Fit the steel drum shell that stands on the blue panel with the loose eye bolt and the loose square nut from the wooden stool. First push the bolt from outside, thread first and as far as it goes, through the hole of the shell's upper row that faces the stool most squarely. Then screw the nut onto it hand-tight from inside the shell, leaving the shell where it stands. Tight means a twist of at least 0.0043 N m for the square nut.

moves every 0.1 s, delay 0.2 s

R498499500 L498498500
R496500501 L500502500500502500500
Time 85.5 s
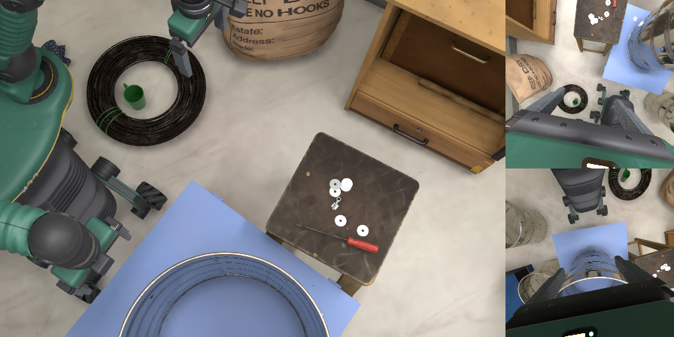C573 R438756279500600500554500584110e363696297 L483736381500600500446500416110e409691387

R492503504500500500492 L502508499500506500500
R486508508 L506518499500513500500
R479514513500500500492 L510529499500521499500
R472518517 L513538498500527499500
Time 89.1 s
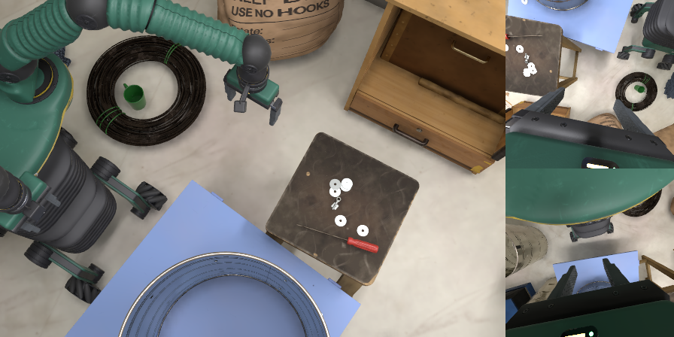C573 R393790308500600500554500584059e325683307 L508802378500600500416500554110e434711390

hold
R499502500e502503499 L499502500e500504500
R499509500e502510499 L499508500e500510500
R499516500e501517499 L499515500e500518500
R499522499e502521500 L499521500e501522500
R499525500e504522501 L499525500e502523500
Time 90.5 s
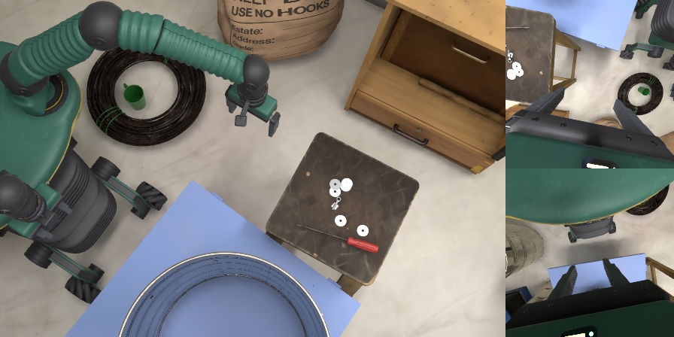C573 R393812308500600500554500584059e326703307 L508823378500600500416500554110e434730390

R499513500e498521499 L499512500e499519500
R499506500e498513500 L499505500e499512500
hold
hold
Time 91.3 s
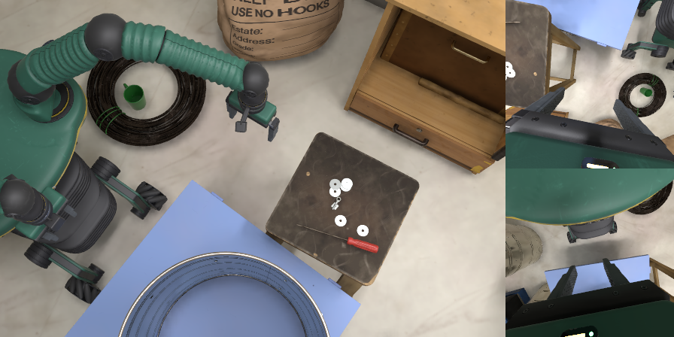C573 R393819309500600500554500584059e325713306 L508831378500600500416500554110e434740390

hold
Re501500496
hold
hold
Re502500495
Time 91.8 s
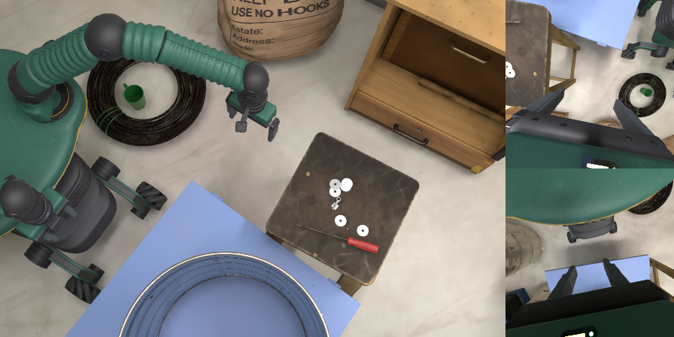C573 R393819309500600500554500584059e325713306 L508831378500600500416500554110e434740390

hold
hold
hold
hold
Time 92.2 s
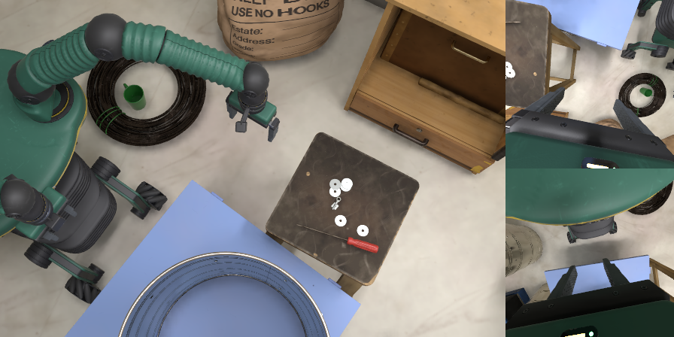C573 R393819308500600500554500584059e325713304 L508831378500600500416500554110e434740390

B501500500
B509501498
B522503496
B535505494
B546507492
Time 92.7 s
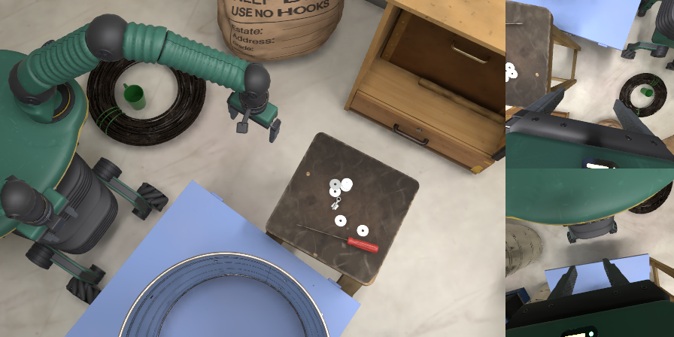C573 R395819307500600500555500584059e326713303 L510830376500600500416500554110e435740389

B554508490
B557508490
B557507490
B553506490
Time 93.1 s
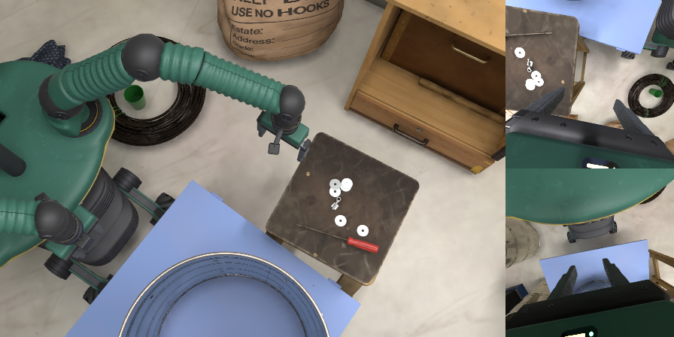C573 R413819296500600500557500582059e342713295 L530831362500600500417500556110e454740379

B545506492
B533505494
B519503496
L497497501
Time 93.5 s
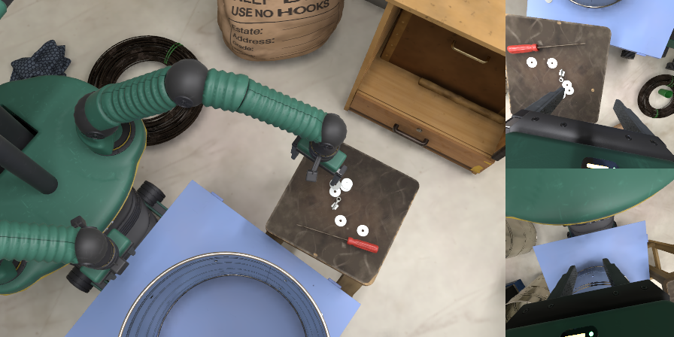C573 R432820285500600500559500581059e361713285 L550832347500600500419499559110e475740365

hold
hold
hold
hold
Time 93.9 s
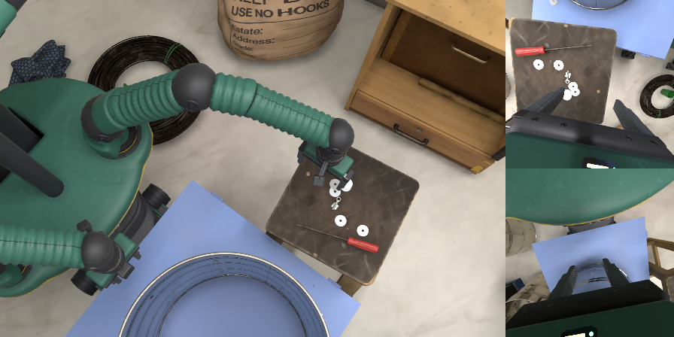C573 R433819283500600500560500580059e365713283 L552831345500600500419500559110e479739362

hold
hold
hold
L502501498500500500494
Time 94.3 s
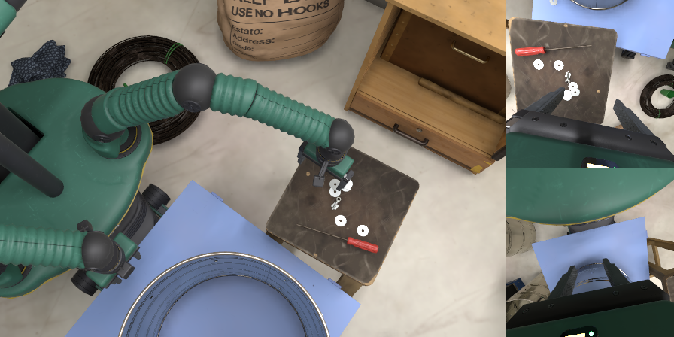C573 R433819283500600500560500580059e365713283 L552831345500600500419500559110e479740362

L505505496500500500477
L511511493
L516516490500500499473
L521522487
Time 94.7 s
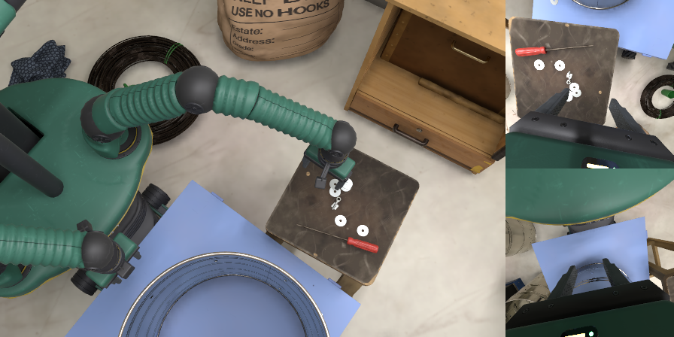C573 R433819283500600500560500580059e365713283 L554833344499600500419500559087e481741362

L523525485500500499473
L522524487
L519519489500500499491
L513513492
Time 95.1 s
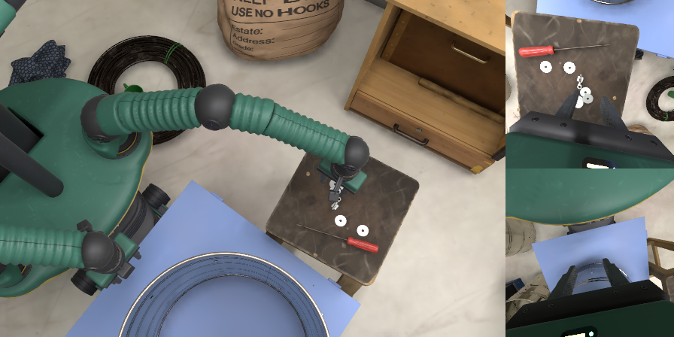C573 R434819283500600500560500580059e365713283 L563843339499600500419500559046e489754358

L508507495
L504502497
hold
hold
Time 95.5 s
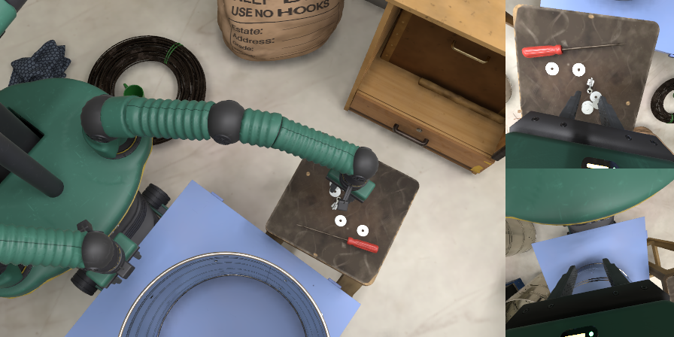C573 R434819283500600500559500580059e365713283 L568849336500600500419500559040e494766355

hold
hold
hold
L500498500
hold
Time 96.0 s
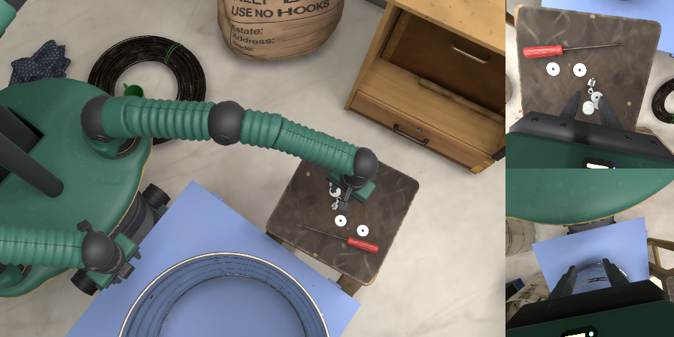C573 R434819283500600500560500580059e365713283 L569849335500600500419500559040e494766354

hold
hold
L499502500499500501492
L499507501498500502480
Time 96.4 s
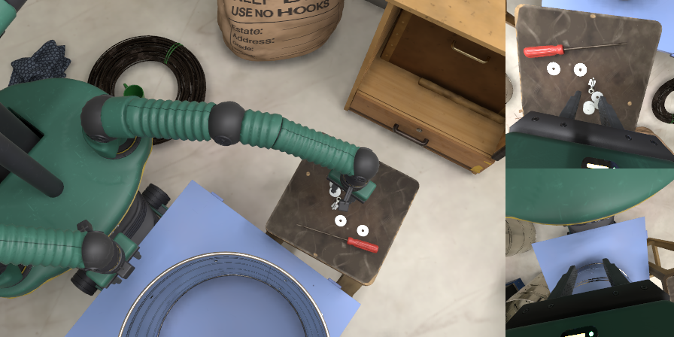C573 R434819283500600500560500580059e365713283 L569849335500600500419500559040e494767354

L498512501497500502500
L498514500496500502495
L499511499
L499509499
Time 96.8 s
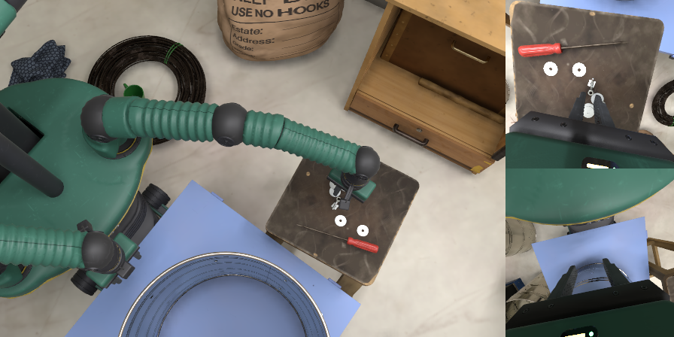C573 R434819283500600500559500580059e365713283 L569853336497600497419500559020e495771355

L499505500
L498503500
hold
hold
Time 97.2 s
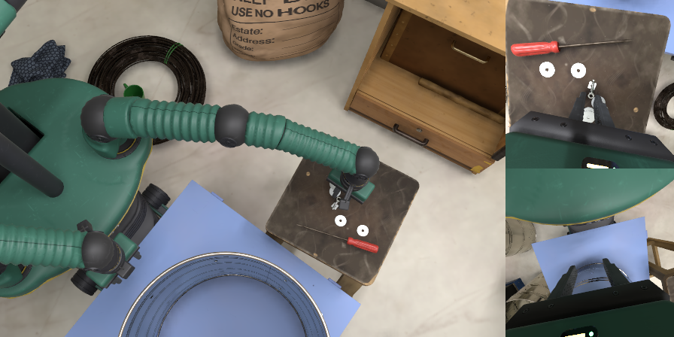C573 R434819283500600500560500580059e365713283 L569857336497600495419500559020e496774356

hold
L499498500500500500481
hold
hold
hold
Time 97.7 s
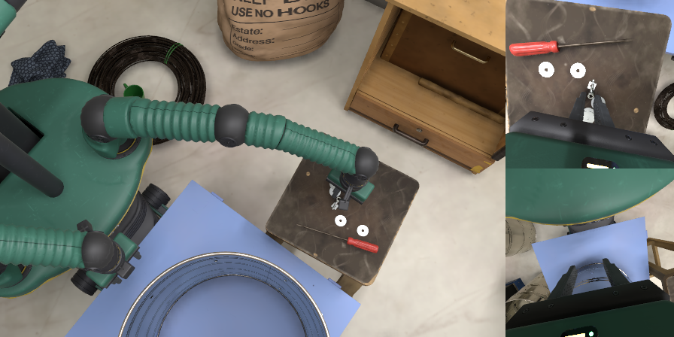C573 R433819283500600500560500580059e365713283 L569858336497600495419500559014e496774356

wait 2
L499496500
L499492500
L499483500
L497475500
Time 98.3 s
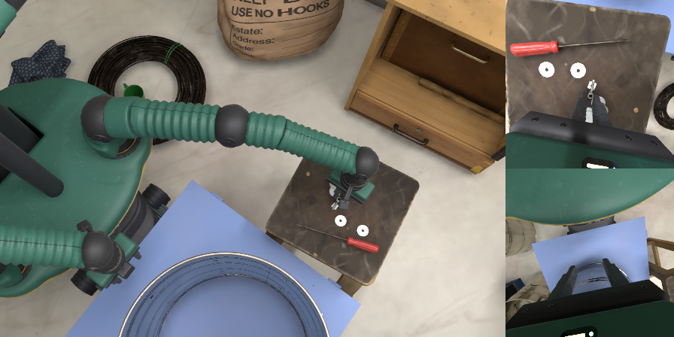C573 R434819283500600500559500580059e365713283 L569857336496600495419500559013e496774356

L490469500
L481467500501500499500
L470467500503499499500
L462469500504498499500
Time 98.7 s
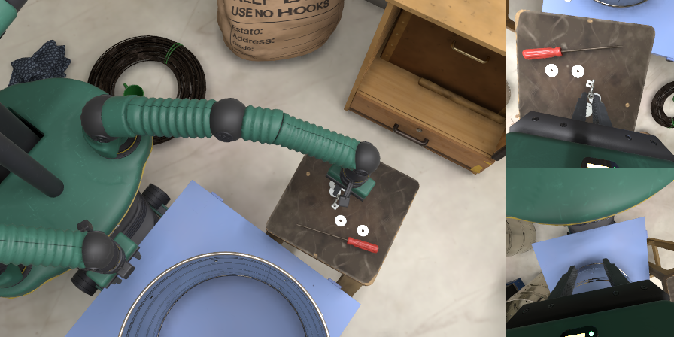C573 R434820283500600500559500580059e365713283 L566847336497600495419500559013e494767356

L457470500503498499500
L456470499502499499500
L456470499501499500500
L456471498500498501500
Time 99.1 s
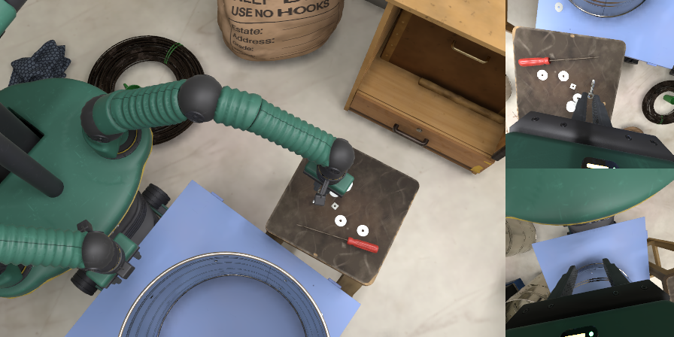C573 R433820283500600500560500580059e365713283 L551835336501600499418501557013e482743358

L456471499
L457471499500498502500
L458472498
L461474498500499501500
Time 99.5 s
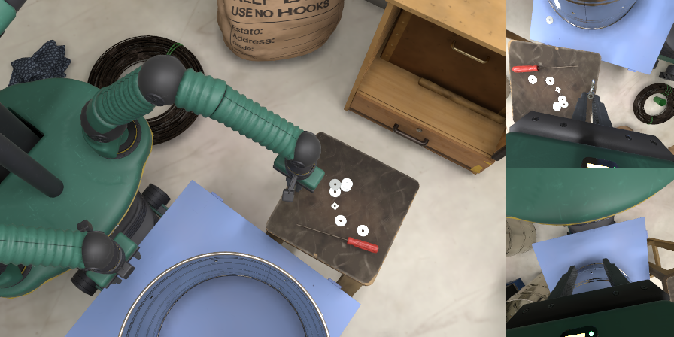C573 R433819283500600500560500580059e365713283 L532823336501600500417501555013e465727360

L470480499500499501500
L480486499
L490493499
hold
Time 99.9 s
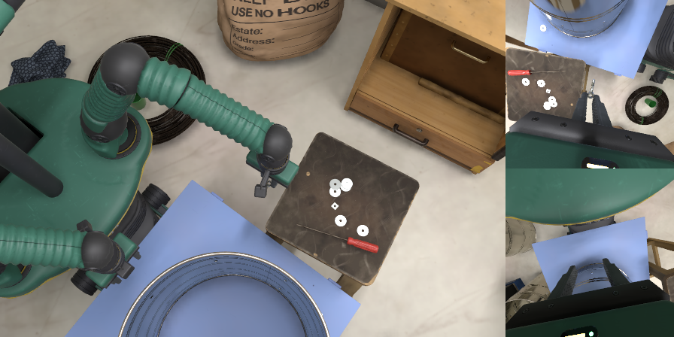C573 R433819283500600500560500580059e365713283 L518814335501600500416501554013e450719361

hold
hold
B500502504
B500506516
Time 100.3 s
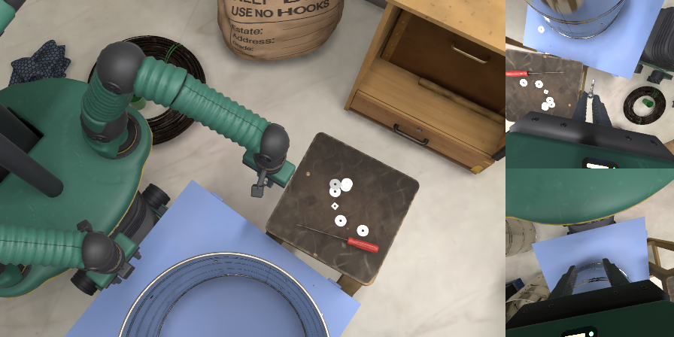C573 R433819283500600500560500580059e365713283 L517814335500600500416500554013e448718361

B499513533
B498519547
B498523558
B498524564
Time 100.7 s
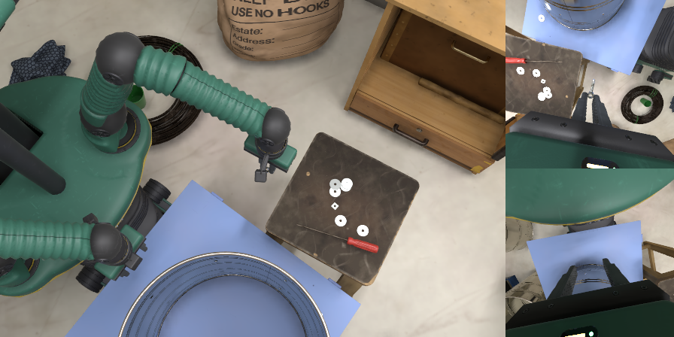C573 R439820290500600501554499584059e370713285 L518813347500600500412500548013e448718367

B497524564
B497523558
B498519548
L499498499501500500500 B499513535
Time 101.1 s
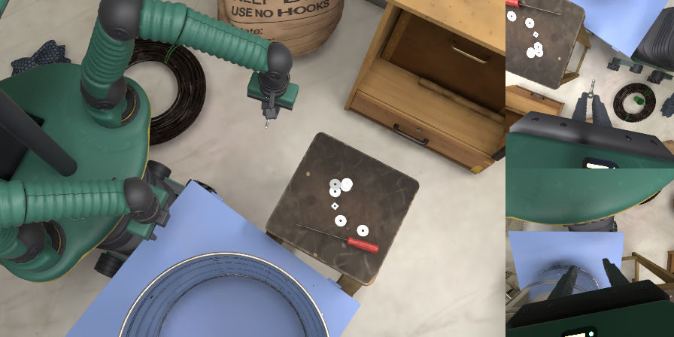C573 R452820312500600500537500593059e384713293 L519814384500600499405500530013e446718389

B500506518
B501503511
B505506519
B509511535
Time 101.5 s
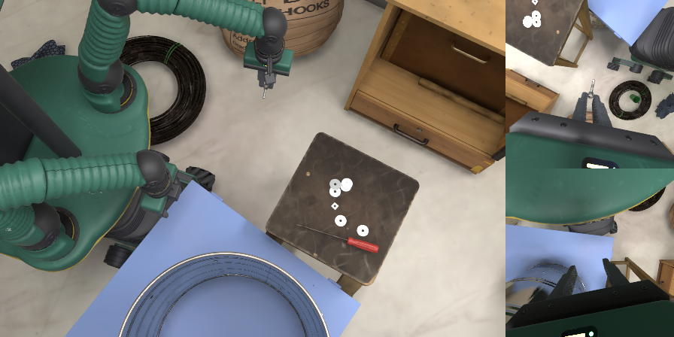C573 R456819323500600500528500596059e392713299 L517814401500600500402500521013e443718401

B512516550
B515519559
B516520564
B515519563
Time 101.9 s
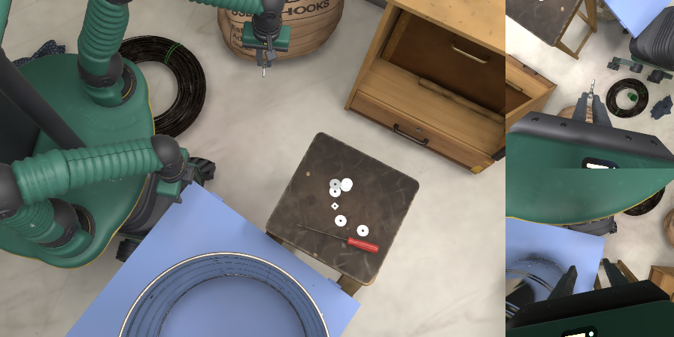C573 R465820335500600500516500599059e402713303 L515813419500600500400500509013e443718410

B513516556
B511513545
B508509530
B503504513
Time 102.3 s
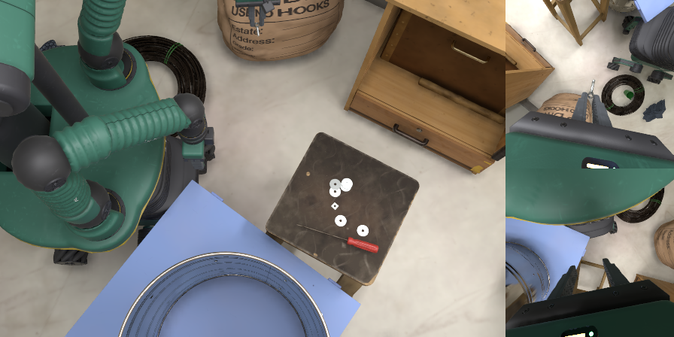C573 R475820356500600500498500600059e419713313 L510814448500600500400500491013e440718426

hold
hold
hold
hold
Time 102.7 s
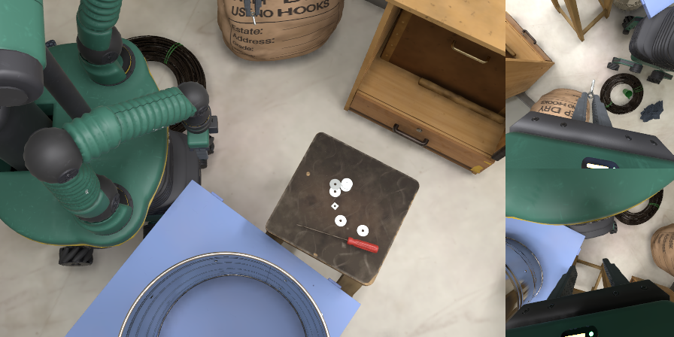C573 R476819360500600500495500600059e424713317 L507813454500600500401500487013e438718430

hold
hold
hold
hold
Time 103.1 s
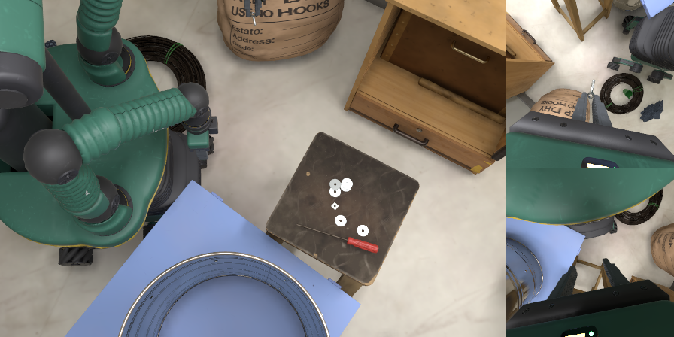C573 R476819360500600500495500600059e424713317 L508814454500600500401500488013e438718430

R505499497500504500500
R512499495500510500497
R522499492500518500500
R529499489500522499500
R521499492500516499500
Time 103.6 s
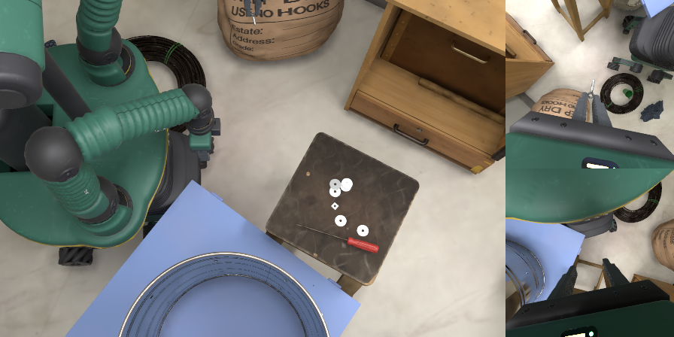C573 R479820360499600500502500600056e424713319 L508814453500600500401500488013e438718430

hold
R500499499
hold
R509499496500507500500e506501502
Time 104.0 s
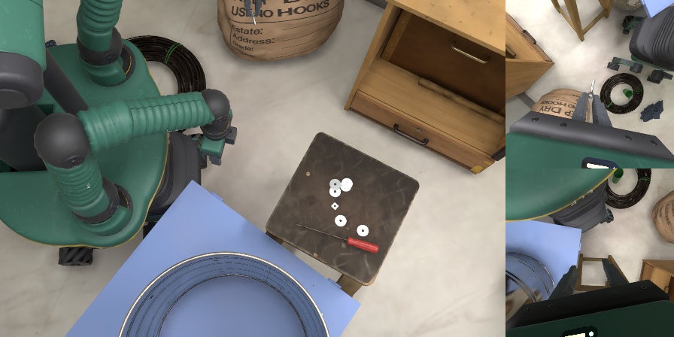C573 R487820357500600500523500597056e427713324 L508814453500600500401500488013e438718430

R528499490500522500500e517503510
R536499486501528500500e522504512
R521500492501517500500e514503505
R505499497e504501499
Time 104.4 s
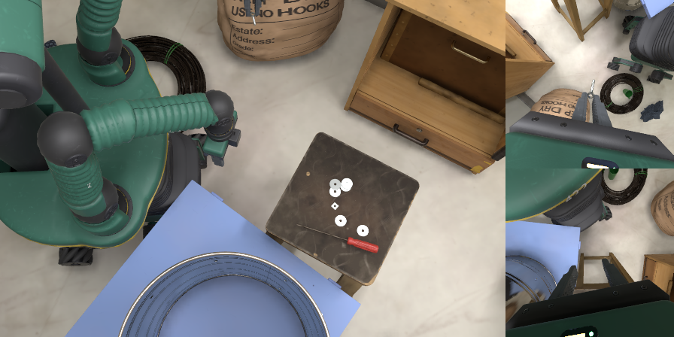C573 R492820355500600499536500593056e430714326 L507813453500600500401500488013e438718430

R504498497500504499496e504501499
R521501492500517499500
R539506486500530500497
R547510483500536500500e538513512
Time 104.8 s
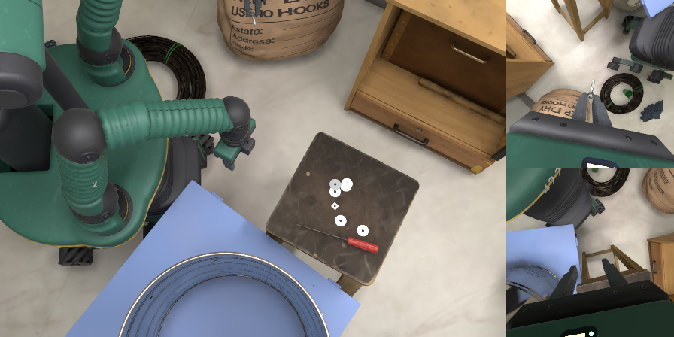C573 R498820353500600500551500586052e434715327 L508813453500600500401500488013e438718430

R548512482500537499497
R548514482500537499500
R547516483500537499500
R546518483500536499500
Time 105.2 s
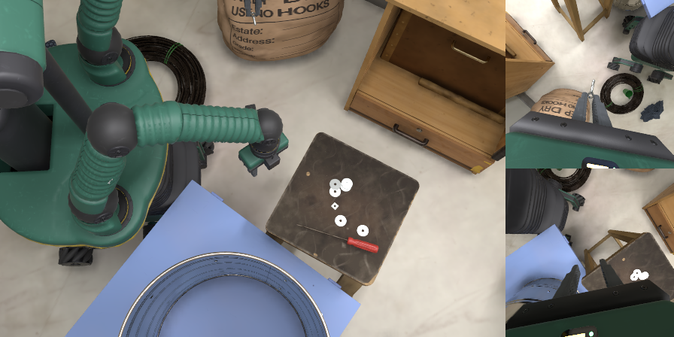C573 R516824346499600500586501552046e449720332 L508814453500600500401500488013e438718430

R545520484500535498495
R544523484500534498500
R543525485500534498500
R542527485500533499500
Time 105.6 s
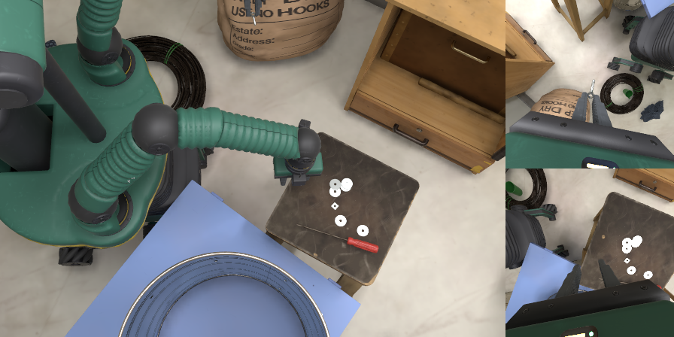C573 R536832339499600500600501501041e465731336 L508814453500600500401500488013e438718430

R541527485500531499496
R537525486500528498500
R531521489500524498500
R523514492500518498500
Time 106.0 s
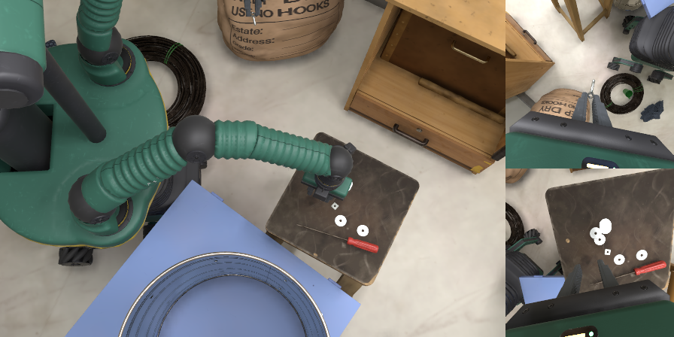C573 R554844333498600500589501454037e481749337 L508814453500600500401500488013e438718430

R514508496501511498500
R506502498
R502499499500501499500
R500498500
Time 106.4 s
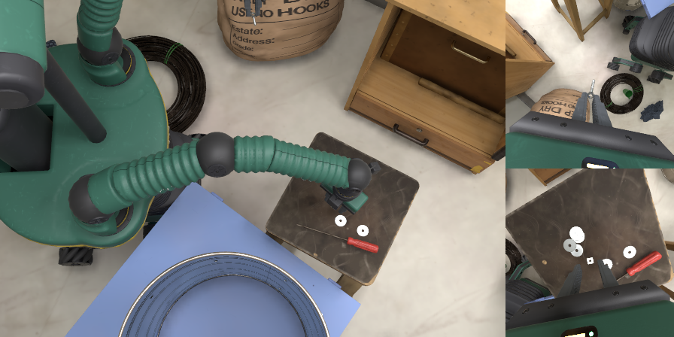C573 R564851330499600500573501432037e489761334 L508814453500600500401500488013e438718430

hold
R499499500500500500494
R499502500
R499506500500500500490
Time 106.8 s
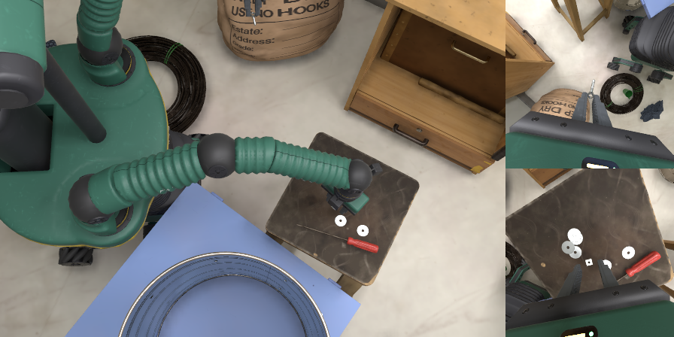C573 R565851329500600500573500431037e489762334 L508814453500600500401500488013e438718430

R500510501
R500512502
R499512502
R499509501500499499500
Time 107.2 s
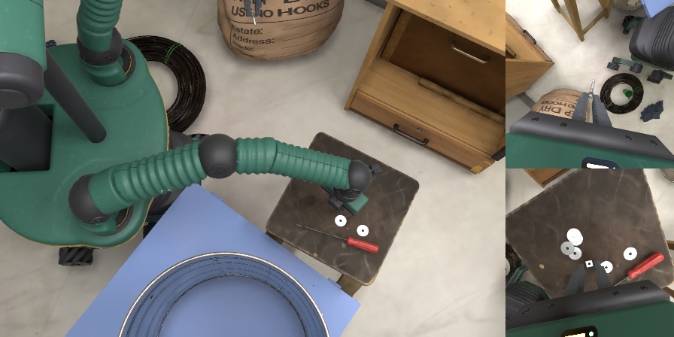C573 R565854330500600500573500431023e490764334 L508814453500600500401500488013e438718430

R499505500
R499502499
hold
hold
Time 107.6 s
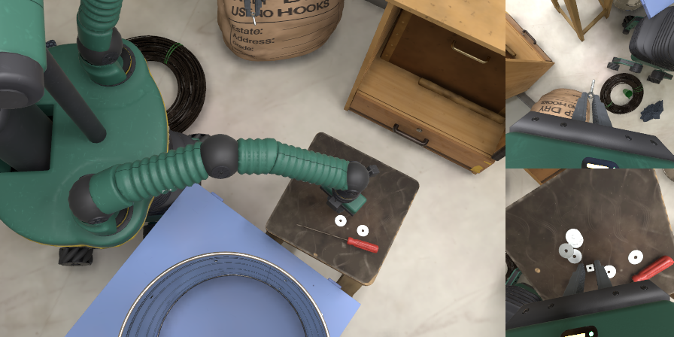C573 R565858330500600500573500432023e490765335 L508814453500600500401500488013e438718430

R499498500500500500477
hold
hold
hold
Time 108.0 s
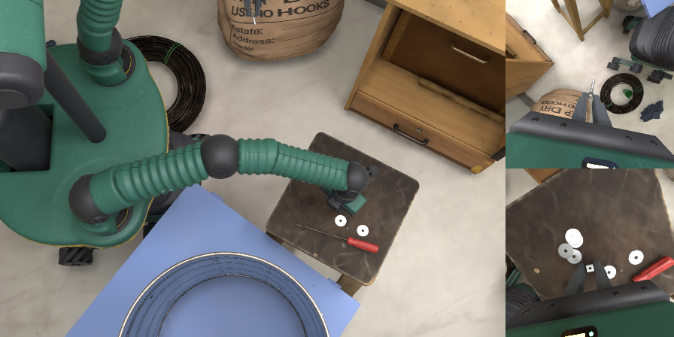C573 R565859330500600500573500432016e490765335 L508814453500600500401500488013e438718430

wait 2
R499497499
R499494499
R499486499
R499478499501500499500
R497467497502499498500
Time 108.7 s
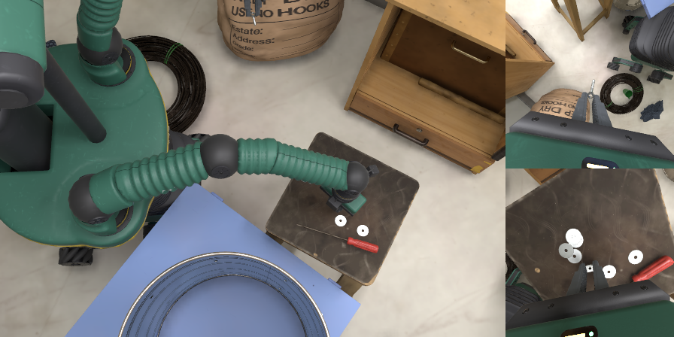C573 R565858330500600500573500432016e490765335 L508814453500600500401500488013e438718430

R495463496503497497500
R496474497 Le499501506
R498490498 Le498502511
Le497503514
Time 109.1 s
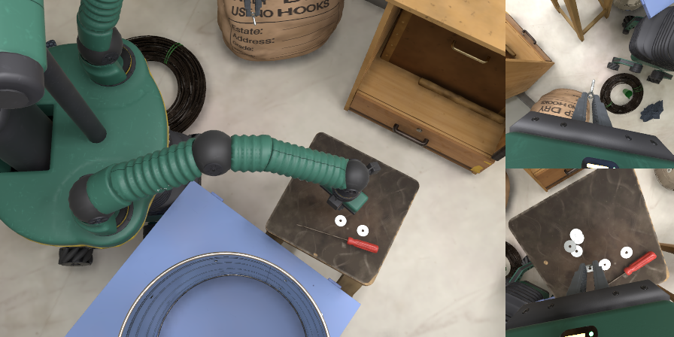C573 R564844329504600503575499434016e486754334 L508814453500600500401500488013e438718431

Le497503515
Le496503516
R499498500 Le496504517
Le496505519
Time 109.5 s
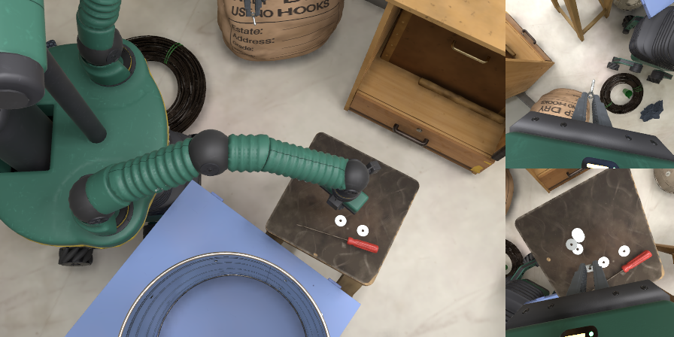C573 R564844329503600503575499434016e486755333 L508814453500600500401500488013e436718435

Le496506521
Le496507522
Le496509524
R498491498501499498500 Le497509522
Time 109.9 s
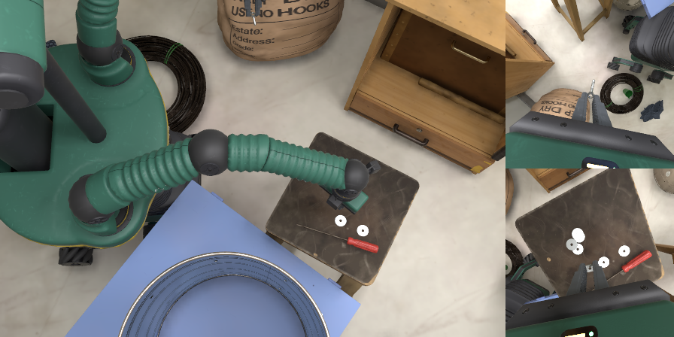C573 R564844329503600503575499434016e486755333 L508814453500600500401500488013e434720442

R495472494504496495500 L499499498
R492455490506494493500 L500498494499501498500
R490448488507493492500 L503497485499503495500
R488449486507493492500 L506497474498504491500
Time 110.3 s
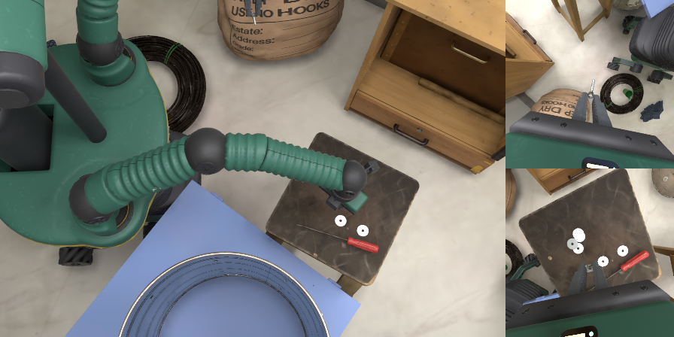C573 R563839328507600505577498436016e483750332 L508814453500600500401500487013e433723450

R487451484507493493500 L510497462496506487500
R485452481508493493500 L512497453494507484500e483491487
R483453479507493493500 L514496447494508482500e483493488
R481454478507493493500 L515496445494509481500e484494491
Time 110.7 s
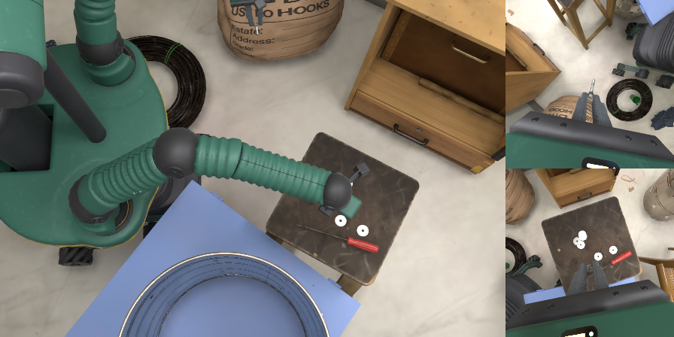C573 R559818323518597516582494443016e471734325 L511813443512599496401511493013e428720445

R481455478507494493500 L515495444493510481500e487497495
R481455477507494493500 L515495444493509480500e491499500
R481455477506493493500 L514495444493509480500e495500502
R481454478506493493500 L514494444493510480500
